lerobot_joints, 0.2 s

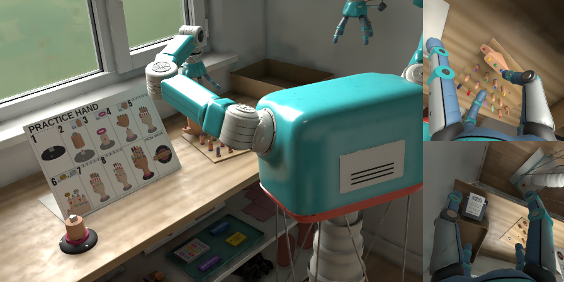R joints 130 78 -93 92 -57 105 131, 438 -324 328, 0 0 -100, 0 100 0, 126, tips 0 -73 123, 72 0 123, 0 72 123, -72 0 123. L joints 97 48 -69 69 -83 100 51, 576 225 171, -1 0 -100, 99 15 -1, 42, tips 0 28 123, 94 0 111, 0 -27 123, -91 0 113. Torso joints 299. Base. Camera -936 692 797, 84 -28 -46, -35 -93 -7
{"right_j1.pos": 129.6, "right_j2.pos": 78.1, "right_j3.pos": -93.3, "right_j4.pos": 91.8, "right_j5.pos": -57.2, "right_j6.pos": 104.9, "right_j7.pos": 131.4, "right_grip.pos": 100, "right_thumb_x.pos": 0.0, "right_thumb_y.pos": -72.6, "right_thumb_z.pos": 123.2, "right_index_x.pos": 72.4, "right_index_y.pos": 0.0, "right_index_z.pos": 123.3, "right_middle_x.pos": 0.0, "right_middle_y.pos": 72.4, "right_middle_z.pos": 123.3, "right_ring_x.pos": -72.4, "right_ring_y.pos": 0.0, "right_ring_z.pos": 123.3, "left_j1.pos": 97.5, "left_j2.pos": 48.4, "left_j3.pos": -68.9, "left_j4.pos": 69.1, "left_j5.pos": -83.0, "left_j6.pos": 100.4, "left_j7.pos": 50.9, "left_grip.pos": 33, "left_thumb_x.pos": 0.0, "left_thumb_y.pos": 28.2, "left_thumb_z.pos": 122.8, "left_index_x.pos": 93.9, "left_index_y.pos": 0.0, "left_index_z.pos": 110.6, "left_middle_x.pos": 0.0, "left_middle_y.pos": -27.0, "left_middle_z.pos": 122.8, "left_ring_x.pos": -91.4, "left_ring_y.pos": 0.0, "left_ring_z.pos": 112.7, "t1.pos": 298.5, "forward.pos": 0.0, "left.pos": 0.0, "turn_left.pos": 0.0}

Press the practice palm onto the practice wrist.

{"right_j1.pos": 129.7, "right_j2.pos": 78.1, "right_j3.pos": -93.2, "right_j4.pos": 91.9, "right_j5.pos": -57.2, "right_j6.pos": 104.9, "right_j7.pos": 131.5, "right_grip.pos": 100, "right_thumb_x.pos": 0.0, "right_thumb_y.pos": -72.5, "right_thumb_z.pos": 123.2, "right_index_x.pos": 72.3, "right_index_y.pos": 0.0, "right_index_z.pos": 123.3, "right_middle_x.pos": 0.0, "right_middle_y.pos": 72.3, "right_middle_z.pos": 123.3, "right_ring_x.pos": -72.3, "right_ring_y.pos": 0.0, "right_ring_z.pos": 123.3, "left_j1.pos": 95.3, "left_j2.pos": 46.6, "left_j3.pos": -69.8, "left_j4.pos": 67.8, "left_j5.pos": -84.7, "left_j6.pos": 97.4, "left_j7.pos": 50.2, "left_grip.pos": 33, "left_thumb_x.pos": 0.0, "left_thumb_y.pos": 28.1, "left_thumb_z.pos": 122.8, "left_index_x.pos": 97.3, "left_index_y.pos": 0.0, "left_index_z.pos": 107.3, "left_middle_x.pos": 0.0, "left_middle_y.pos": -26.6, "left_middle_z.pos": 122.8, "left_ring_x.pos": -94.7, "left_ring_y.pos": 0.0, "left_ring_z.pos": 109.3, "t1.pos": 298.4, "forward.pos": 0.0, "left.pos": 0.0, "turn_left.pos": 0.0}
